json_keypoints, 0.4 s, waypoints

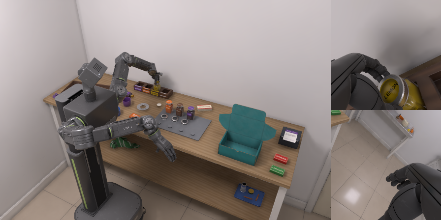R 575 -66 311, 0 0 -100, 100 0 0, 81, tips 13 -10 103, 18 89 104, 3 90 105, -11 90 102, -24 88 86. L -17 806 110, 0 -1 -100, 30 -96 1, 47, tips 13 -9 105, 20 -69 105, 5 -68 105, -8 -33 52, -17 -33 47. Base. Camera 1113 -963 1348, -41 69 -59, 87 50 -2
{"right": {"points": [575.3, -65.4, 431.5, 524.7, -65.5, 311.6, 625.3, -65.6, 311.4], "thumb": [12.5, -10.3, 103.3], "index": [17.8, 89.0, 104.3], "middle": [3.3, 89.6, 105.3], "ring": [-10.6, 89.9, 102.2], "little": [-23.7, 87.8, 85.8]}, "left": {"points": [-16.5, 807.5, 230.4, -6.9, 773.8, 110.8, -26.7, 837.6, 109.9], "thumb": [12.8, -9.2, 104.5], "index": [20.2, -69.2, 105.3], "middle": [4.7, -68.0, 105.2], "ring": [-8.0, -33.3, 52.3], "little": [-17.2, -32.5, 47.4]}, "base": [0.0, 0.0, 0.000]}

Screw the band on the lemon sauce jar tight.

{"right": {"points": [575.6, -65.1, 431.3, 525.2, -65.2, 311.4, 625.8, -65.3, 311.3]}, "left": {"points": [-15.7, 806.8, 230.8, -29.6, 783.6, 111.0, -2.9, 828.3, 110.6], "thumb": [11.7, -14.5, 104.4], "index": [19.9, -66.1, 105.2], "middle": [5.7, -64.0, 105.2], "ring": [-8.0, -34.2, 49.1], "little": [-17.5, -33.6, 44.1]}, "base": [-0.2, 0.2, -0.002]}
